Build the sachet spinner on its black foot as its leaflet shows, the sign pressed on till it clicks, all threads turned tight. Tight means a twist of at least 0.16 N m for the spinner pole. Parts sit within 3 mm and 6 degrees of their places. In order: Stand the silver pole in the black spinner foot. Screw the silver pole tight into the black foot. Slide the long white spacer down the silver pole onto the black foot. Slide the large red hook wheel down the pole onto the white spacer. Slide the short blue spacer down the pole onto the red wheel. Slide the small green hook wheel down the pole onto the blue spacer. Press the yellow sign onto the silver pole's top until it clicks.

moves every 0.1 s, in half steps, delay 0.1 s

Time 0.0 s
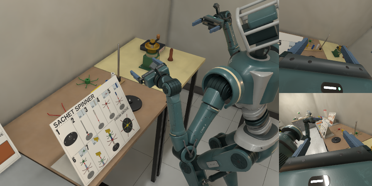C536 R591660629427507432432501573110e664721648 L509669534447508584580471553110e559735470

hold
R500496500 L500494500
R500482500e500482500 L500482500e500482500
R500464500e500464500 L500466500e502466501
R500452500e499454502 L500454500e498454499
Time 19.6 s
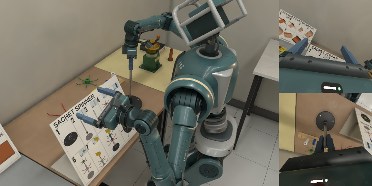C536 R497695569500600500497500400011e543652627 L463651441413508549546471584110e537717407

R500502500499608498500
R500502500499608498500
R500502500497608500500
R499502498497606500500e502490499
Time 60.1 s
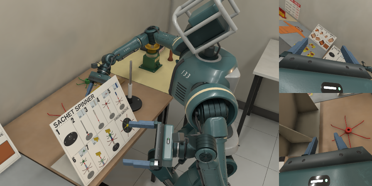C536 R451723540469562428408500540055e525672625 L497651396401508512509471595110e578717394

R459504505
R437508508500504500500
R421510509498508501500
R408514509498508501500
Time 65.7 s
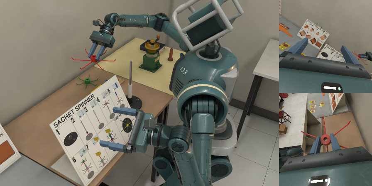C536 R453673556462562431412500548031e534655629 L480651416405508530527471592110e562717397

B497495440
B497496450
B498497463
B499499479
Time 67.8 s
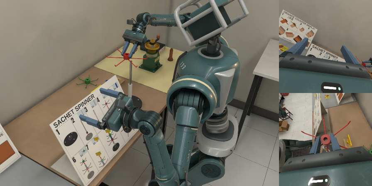C536 R490676566463562431412500547031e574657642 L466651439413508548544471585110e540717407

hold
R503500500
R515504506
R528510508
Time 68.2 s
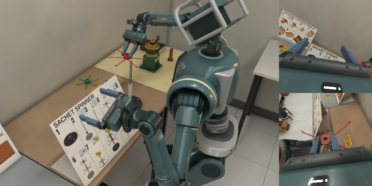C536 R491676566463562431412500547031e574657642 L466651439413508548544471585110e540717407

R528514508
R518518506
R508522504
R501524502
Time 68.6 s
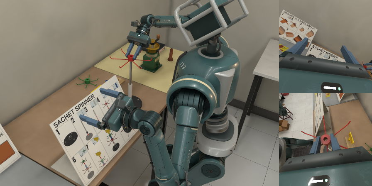C536 R496679567463562431412500547031e580658643 L466651439413508548544471585110e540717407

R500532500e507504499
R500546500500502500500e506506501
R500566500e504514499
R500584500
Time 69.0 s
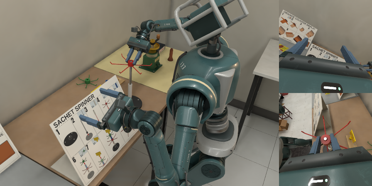C536 R496688567462561431412500548031e581660643 L466651439413508548544471585110e540717407

R500592500
R498588501
R498574501
R500556500
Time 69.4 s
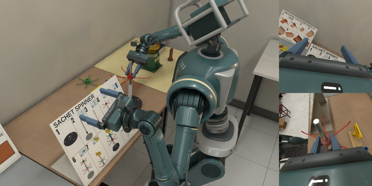C536 R496707567462561431412500548031e581666643 L466651439413508548544471585110e540717407

R500536500
R500522500
R500512500
hold
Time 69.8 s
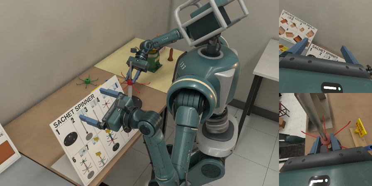C536 R496714567462561431412500548031e581669642 L466651439413508548544471585110e540717407

hold
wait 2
R500500500500500500520
hold
hold
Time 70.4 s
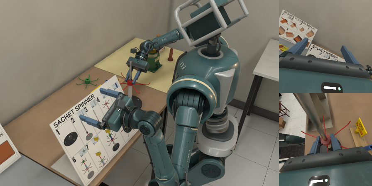C536 R496715567462561431412500548037e581669642 L466651439413508548544471585110e540717407

hold
R501498502
R509488514
R516474528
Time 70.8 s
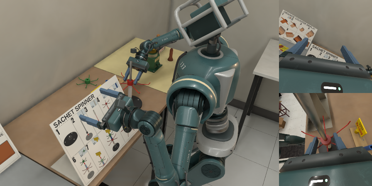C536 R496715567462561431412500548051e581669642 L466651439413508548544471585110e540717407

R520460546
R515450558
R488448567500506500500
R457452570500514500500
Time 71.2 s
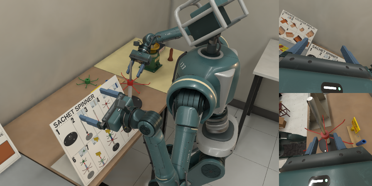C536 R499707577462562431412500548051e589666643 L466651439413508548544471585110e540717407

R435476569499518498500
R424504568499518498493e456498497
R429542559502520499500
R437570550503520500500
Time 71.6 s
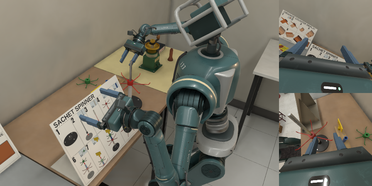C536 R487701592455562435418501558051e585665643 L466651439413508548544471585110e540717407

R446588542500520500500
R448592538500520500500
R453586521500520500500
R460576505503518500500
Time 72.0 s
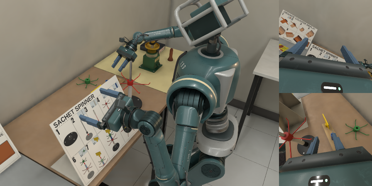C536 R474718602446562443428501569044e577671642 L466651439413508548544471585110e541717407

R472554495503512500500
R481536493500508500500
R491518495500504500500
hold
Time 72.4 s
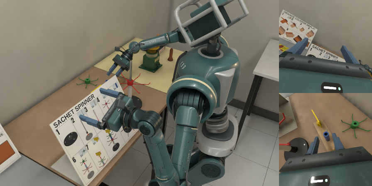C536 R467731602441562449435501576044e571676639 L466651439413508548544471585110e541717407

hold
hold
R495512497
R489524491
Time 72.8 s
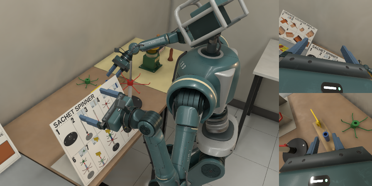C536 R467732601441562449435500576044e571676639 L466651439413508548544471585110e541717407

R486532486
R483534486
R483536486
R484534487
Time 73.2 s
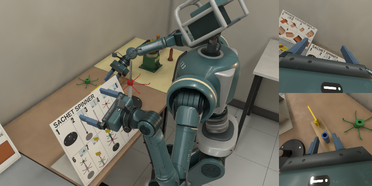C536 R464739598441562449435500576044e567680637 L466651439413508548544471585110e541717407

R487528487
R489522491500500500460
R493512495500500500460
R497504500500500500461
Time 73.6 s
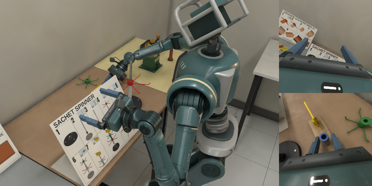C536 R461744596441562449435500576039e563684634 L466651439413508548544471585110e541717407

hold
hold
R502482499
R502462499e505470512
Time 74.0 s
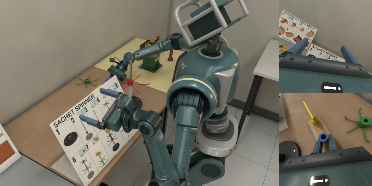C536 R461745596441562449435500576020e563684634 L466651439413508548544471585110e541717407

R503444500
R504432499
R512422495500500500500
R519414492
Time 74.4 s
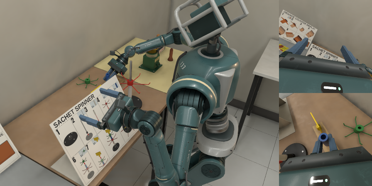C536 R461734596441562449435500576020e564677637 L466651439413508548544471585110e540717407

R524410491
R526406491
R530408486
R530408480
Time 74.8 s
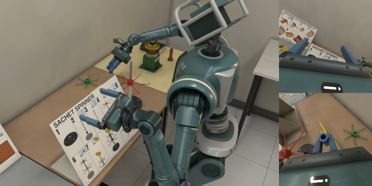C536 R467712594440562449435500576020e571667641 L466651439413508548544471585110e540717407

R534412472500500500500
R537418464e527462504
R542424454
R546430446
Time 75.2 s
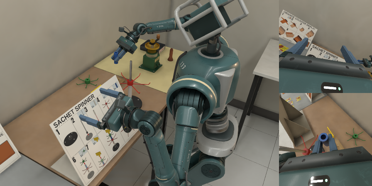C536 R474695588440562450435500576020e577659642 L466651439413508548544471585110e540717407

R547440440
R546446436
R542454441
R536462449
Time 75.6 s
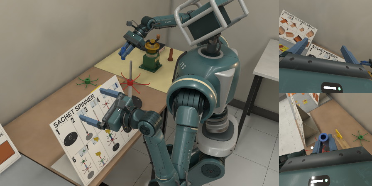C536 R485680574440562450435500576020e580653643 L466651439413508548544471585110e541717407

R526472463
R516482476
R507492489
R500498497
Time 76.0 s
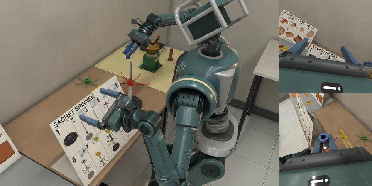C536 R490674567440562449435500576020e580651642 L466651439413508548544471585110e541717407

hold
hold
R513508500
R523516499
R520520502
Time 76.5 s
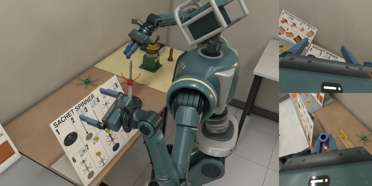C536 R491675567441562449435500576020e581651642 L466651439413508548544471585110e541717407

R511520501
R504522499
R502522499
R500528500e503502500
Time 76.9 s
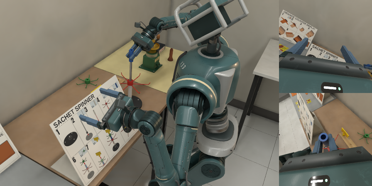C536 R494679567441562449435500576020e584653643 L466651439413508548544471585110e541717407

R498538501
R498556501
R500572500
R500578500
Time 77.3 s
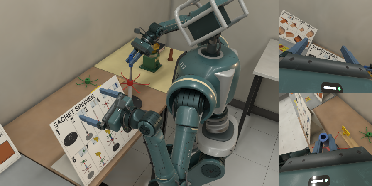C536 R494688567441562449435500576020e584655643 L466651439413508548544471585110e540717407

R498576501
R498560501
R498544501
R500530500
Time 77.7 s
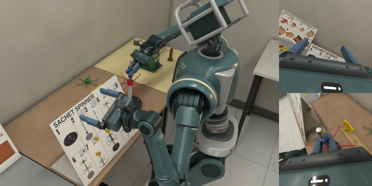C536 R494703567441562449435500576020e583660643 L466651439413508548544471585110e540717407

R500522500e498502501
Re497496500
R498506501
hold
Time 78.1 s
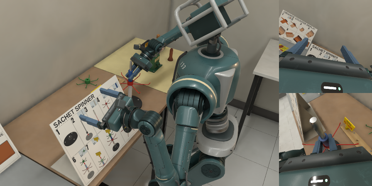C536 R494708567440562449435500576020e583661643 L466651439413508548544471585110e541717407

hold
R500502500
R500500500502502499520
hold
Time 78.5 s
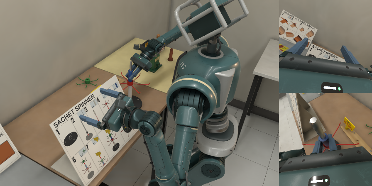C536 R494708567441562449435500576020e583661643 L466651439413508548544471585110e541717407

R500498500501500502500
hold
R501498502
R511488509
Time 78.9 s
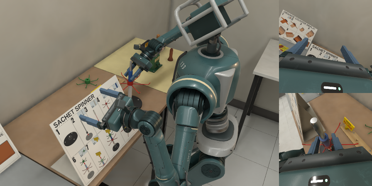C536 R494708567440562450435499576040e583661643 L466651439413508548544471585110e541717407

R522476520
R532464536
R528458547500500500515
R491470557500506500500
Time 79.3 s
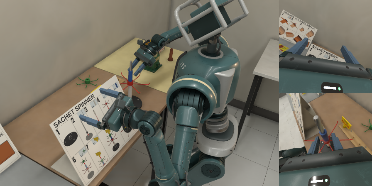C536 R498703571440562450436499576040e591659644 L466651439413508548544471585110e541717407

R448492562498512501500
R421508561498516501500
R414514559498518501500
R412518557498518501500e441496497 Le499500498
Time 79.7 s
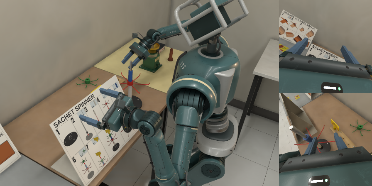C536 R490700584436562454442499581055e592659644 L466651439413508548544471585110e541717407

R412524557500518500500
R411528556501518502500
R414534553500518503500
R417540554500518503500
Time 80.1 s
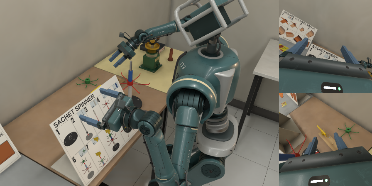C536 R468706598430561464454500589055e579660643 L466651439413508548544471585110e540717407

R420546554500518500500
R423550551500518500500
R423556551500518503500e435526476
R425560547500518503500e440528472
